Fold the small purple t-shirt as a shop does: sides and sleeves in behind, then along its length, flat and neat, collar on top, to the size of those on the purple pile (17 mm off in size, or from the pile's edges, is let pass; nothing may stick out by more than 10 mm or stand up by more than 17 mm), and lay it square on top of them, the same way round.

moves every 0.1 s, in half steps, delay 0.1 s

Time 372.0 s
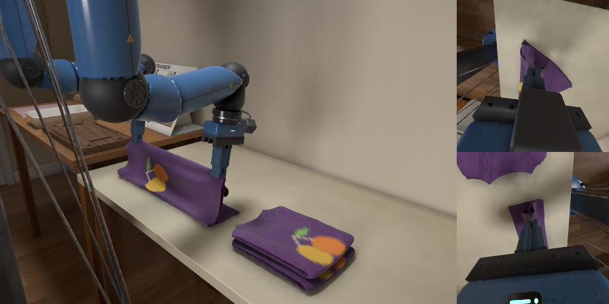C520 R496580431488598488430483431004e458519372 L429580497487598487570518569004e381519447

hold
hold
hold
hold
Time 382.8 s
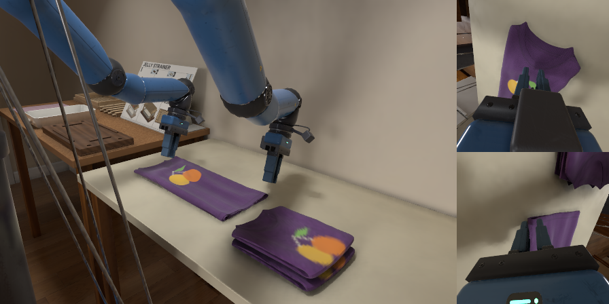C520 R530596460479591465452459422018e510525409 L450597509479591465548541577019e423525462

hold
hold
hold
hold
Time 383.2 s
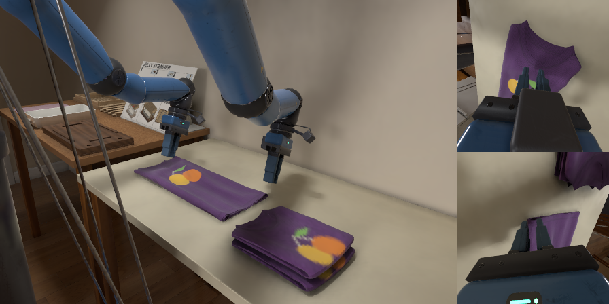C520 R531596459479591465452460422018e510525409 L451596508479591465548541578019e423525462

R494498506502494501534 L500498494501508498533
R488494509504488501500 L502494488501514496500
R484494509504486499500 L503494484499518496500
R483494511506486500500 L505494480500522494500
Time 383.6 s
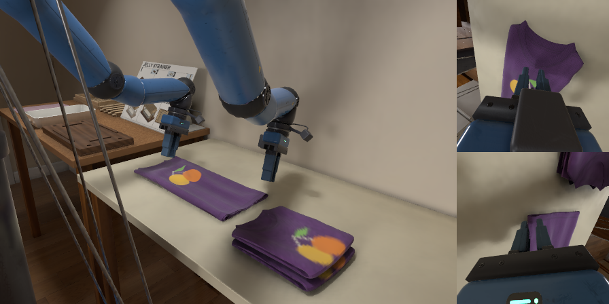C520 R529596461481592466457461419018e509525409 L451596507478592467554539574027e422527460

R480494514506484500500 L505494480500524494500
R480496514506482502500 L503496480500524494500
R480496516506480502500 L505496479501526492500
R477494517508478501500 L506496477501528492500
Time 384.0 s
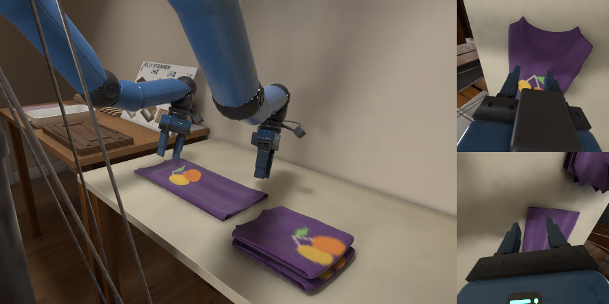C520 R525595464484593468468464412052e506526409 L452595502477593472569536563052e421531454

R474496519508478501500 L506496477501530492500
R474496519508478501500 L505496474501532492500
R474496520508476501500 L507496473501532492500
R474496520508474501500 L507496475501532492500
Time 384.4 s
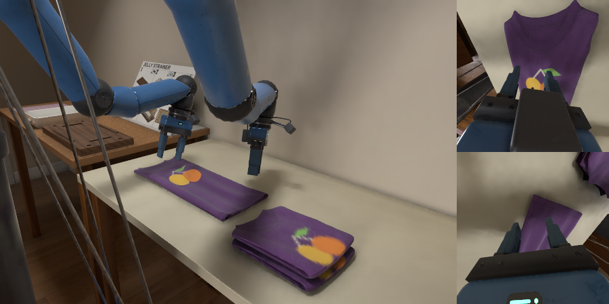C520 R519594468489595471484470406052e502527410 L454594497477595478584530544052e419535447

R473496522508474501500 L507498473501534492500
R471498522508476501500 L508498471501534492500
R471498522510476501500 L508498471501534490500
R471500522510474501500 L507500473501534490500
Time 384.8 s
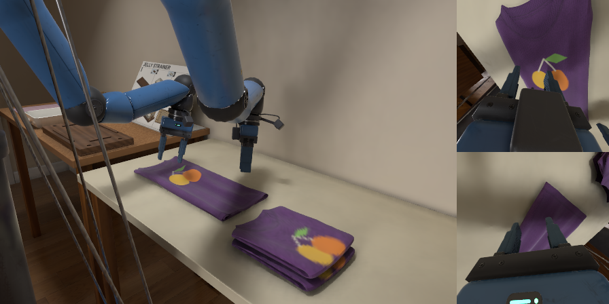C520 R514593473494597475501475403052e498528410 L455593492478596484594525524052e416539440

R471500522508474501500 L508500471501534492500
R471500524508474501500 L508500471501536492500
R471500524510474501500 L507500473501536490500
R471500522510474501500 L508502471500534489500
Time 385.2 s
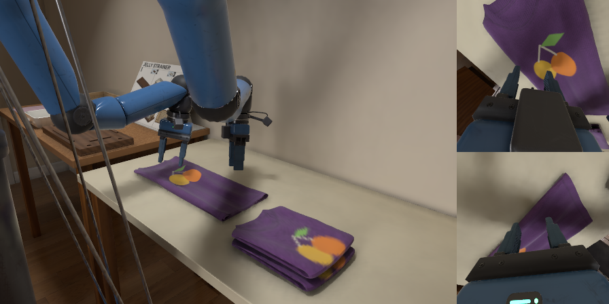C520 R506593479498598482524483404052e495528411 L457593485483598491598517494052e413542433

R471500522508474503500 L510502472499532491500
R473502522508476501500 L510500472501532492500
R474502520508476501500 L507502473501532492500
R474502520508476501500 L509504475501532492500
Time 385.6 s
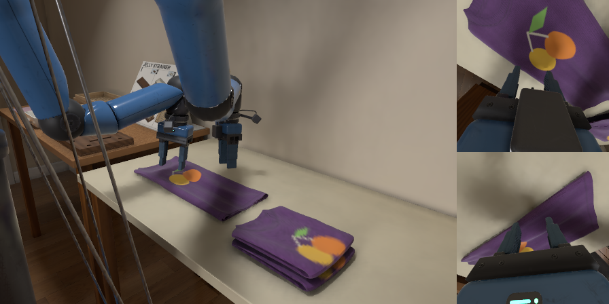C520 R500594484500599488542489410052e491528412 L459594478488599496594510469052e409544427

R474502520508478501500 L509504475501530492500
R474504519508480503500 L507502475501528492500
R477502517508480503500 L506502477501526492500
R479502518508480501500 L507504479501526492500
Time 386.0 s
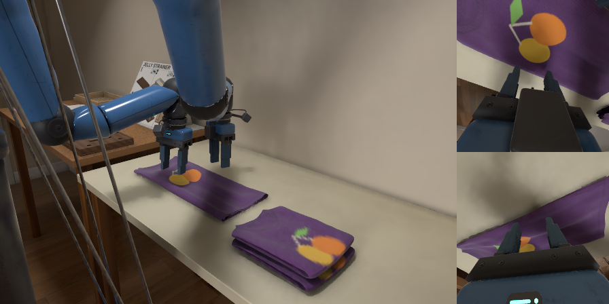C520 R495594488500600494557495418052e489527412 L461594473494600499585505448052e405546423

R480504516506482500500 L507504479500524494500
R480504514506484500500 L507504481500522494500
R485504514506486502500 L504506482500518494500
R486504510504488501500 L505504487501516496500
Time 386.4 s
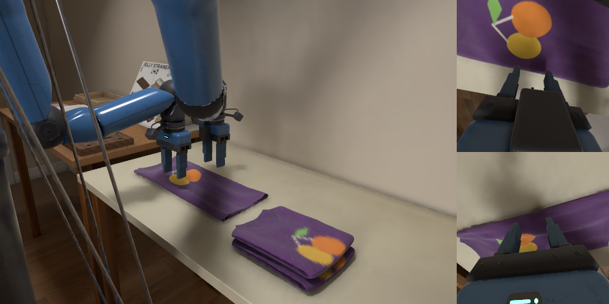C520 R490595491501600498567498426052e487527413 L463595469498600500576501435052e402546419

L503502492
R497500501
hold
hold
R498508499 L501508498
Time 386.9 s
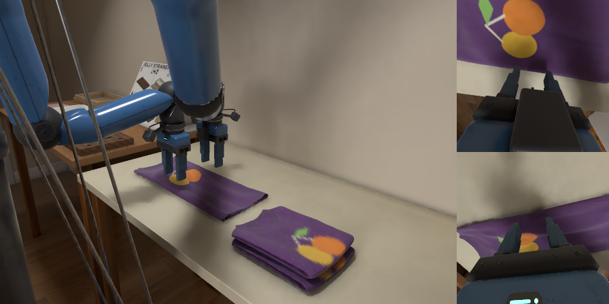C520 R489596492500600500571500429052e486527413 L463596467500600500571500429052e401547418

R497518497 L501518498
R498524495 L498524499
R497528497 L500526500499500497500
R497526497 L501526498
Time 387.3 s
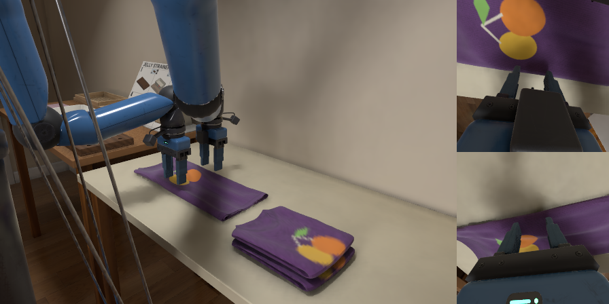C520 R488599492500600500571500429052e486527413 L463599467500600500571500429052e401547418

R497520497 L499522497
R499516497 L500514500
R501510498 L500510500
R500508500 L500508500
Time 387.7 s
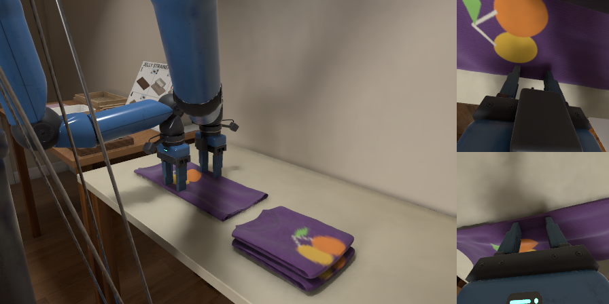C520 R488604491500600500571500429052e486526414 L463604467501600500571499429052e400547417

R500508500 L500508500
R500508500 L500508500
R500508500 L500508500
R500506500
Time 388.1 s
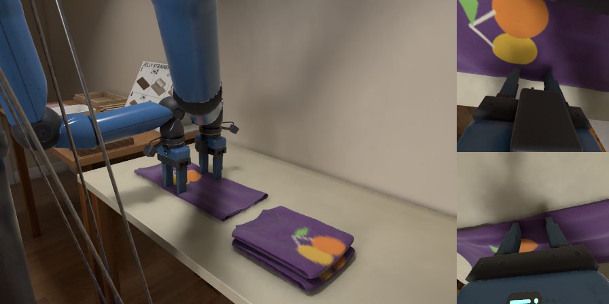C520 R488606491500600500571500429052e486526415 L463606467501600500571499429052e400547417

hold
hold
R500504500500500500497 L500504500500500500497
hold
hold
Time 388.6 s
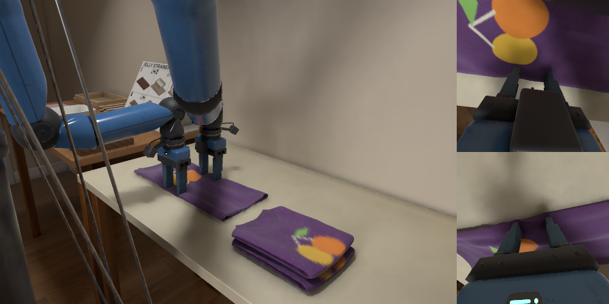C520 R488607491500600500571500429052e486525415 L463606467501600500571500429051e400547417

L499504497500500500497
R501502498500500500497
R501502498 L500504500497500501497
R501504498498500499497
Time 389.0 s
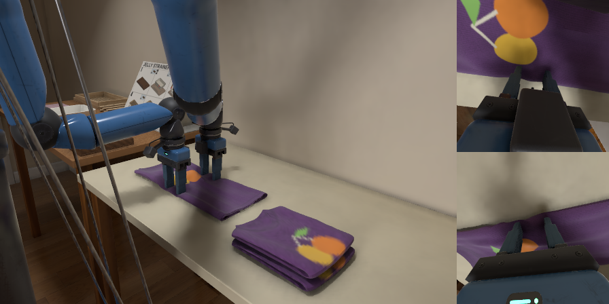C520 R488607492500600500571500429046e486526414 L463606467501600500571500429046e400547417

L500504500500500500497
R500502500500500500497
L498504499500500500497
R501502498500500500497
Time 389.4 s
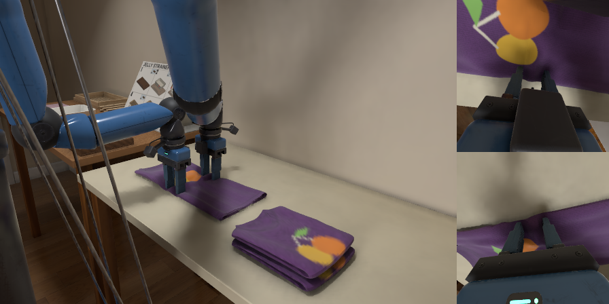C520 R488607491500600500571500429040e486526415 L463606467500600500571500430040e400547418

L500504500500500500497
R500504500500500500497
L501504498500500500497
R501502498498500499497
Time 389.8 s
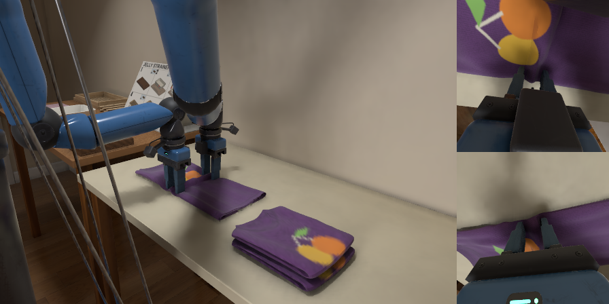C520 R488607492500600501571500429035e486526414 L463606467500600500571500430035e400547417

L498504499498502499497
R500502500500500500497
L500504500500500500497
R501502498500500500497
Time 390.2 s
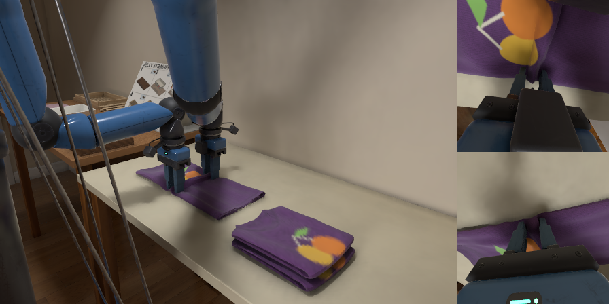C520 R488607492500600500571500429029e486526415 L463606467501600500570499429030e400547417

L500504500500500500497
R500504500499500502497
L500504500500500500497
R501502498500500500497
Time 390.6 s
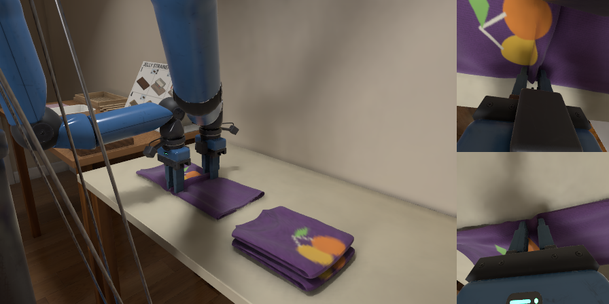C520 R488607491500600500571501429024e486526415 L463606467501600500570500429025e400547417

L498504499499500502497
R500504500498500499497
L500504500498500499497
R500502500500500500497
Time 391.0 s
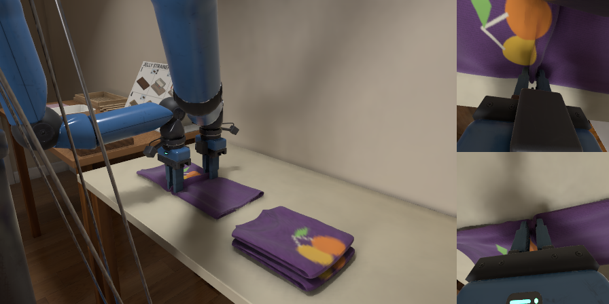C520 R488607491500600500571500429019e486525415 L463606467500600500571500429020e400547418

L498504499500500500497
R500502500500500500497
L500504500500500500497
R501504498500500500497
